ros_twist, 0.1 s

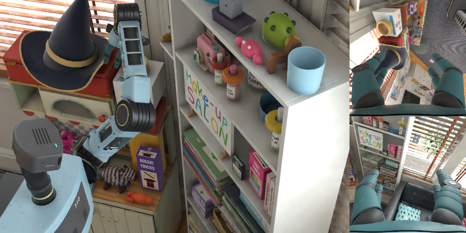R 323 -339 1405, 56 82 -11, 81 -52 26, 112, tips 19 -66 131, 19 66 131, -19 66 131, -19 -66 131. L 57 553 1558, -38 27 -89, -3 -96 -28, 93, tips 19 55 131, 19 -54 131, -19 -54 131, -19 54 131. Camera 735 -711 2695, -25 65 -72, 95 30 -6

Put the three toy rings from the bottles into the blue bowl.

right_twist: {linear: {x: 0.000, y: 0.000, z: 0.000}, angular: {x: 0.00, y: 0.00, z: 0.00}}
right_gripper: {position: 0.112}
right_thumb: {thumb_x: 0.000, thumb_y: 0.000, thumb_z: 0.000}
right_index: {index_x: 0.000, index_y: 0.000, index_z: 0.000}
right_middle: {middle_x: 0.000, middle_y: 0.000, middle_z: 0.000}
right_ring: {ring_x: 0.000, ring_y: 0.000, ring_z: 0.000}
left_twist: {linear: {x: 0.022, y: 0.055, z: 0.079}, angular: {x: 0.38, y: 1.26, z: -0.20}}
left_gripper: {position: 0.096}
left_thumb: {thumb_x: 0.000, thumb_y: 0.000, thumb_z: 0.000}
left_index: {index_x: 0.000, index_y: 0.000, index_z: 0.000}
left_middle: {middle_x: 0.000, middle_y: 0.000, middle_z: 0.000}
left_ring: {ring_x: 0.000, ring_y: 0.000, ring_z: 0.000}
